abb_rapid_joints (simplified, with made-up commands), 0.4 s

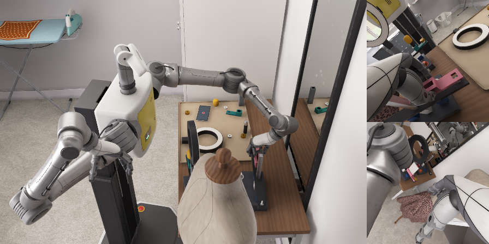R joints 125 147 -66 125 -46 113 158, 130 -428 570, -3 -22 -97, 76 63 -17, 104, tips 9 -10 133, 25 112 135, 7 113 135, -11 113 131. L joints 73 35 -69 74 115 -103 -114, 608 131 185, -2 -1 -100, 98 18 -2, 24, tips 15 -29 134, 26 -69 135, 7 -69 135, -11 -46 60. Torso joints 795. Base. Camera 588 -1190 1515, -19 73 -65, 98 22 -4
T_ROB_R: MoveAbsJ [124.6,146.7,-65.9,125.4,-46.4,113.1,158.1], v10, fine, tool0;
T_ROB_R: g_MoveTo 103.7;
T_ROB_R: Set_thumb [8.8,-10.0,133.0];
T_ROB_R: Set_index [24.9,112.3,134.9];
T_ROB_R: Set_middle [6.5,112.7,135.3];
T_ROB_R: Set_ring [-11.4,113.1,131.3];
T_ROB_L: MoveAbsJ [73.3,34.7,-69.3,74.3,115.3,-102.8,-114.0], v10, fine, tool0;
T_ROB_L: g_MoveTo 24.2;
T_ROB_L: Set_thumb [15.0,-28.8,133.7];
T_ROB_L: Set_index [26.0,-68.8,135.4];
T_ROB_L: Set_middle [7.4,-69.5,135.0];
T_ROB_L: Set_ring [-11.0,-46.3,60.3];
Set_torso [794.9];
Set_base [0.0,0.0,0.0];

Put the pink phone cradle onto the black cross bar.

T_ROB_R: Set_thumb [8.8,-9.9,133.1];
T_ROB_R: Set_index [24.9,112.2,134.9];
T_ROB_R: Set_middle [6.5,112.7,135.4];
T_ROB_R: Set_ring [-11.4,113.0,131.4];
T_ROB_L: MoveAbsJ [72.5,34.4,-69.4,74.0,114.7,-101.9,-113.9], v30, fine, tool0;
T_ROB_L: g_MoveTo 9.7;
T_ROB_L: Set_thumb [16.0,-51.2,127.0];
T_ROB_L: Set_index [23.6,-57.6,132.3];
T_ROB_L: Set_middle [6.3,-59.5,131.0];
T_ROB_L: Set_ring [-10.9,-45.5,60.8];
Set_base [-0.1,0.2,0.0];
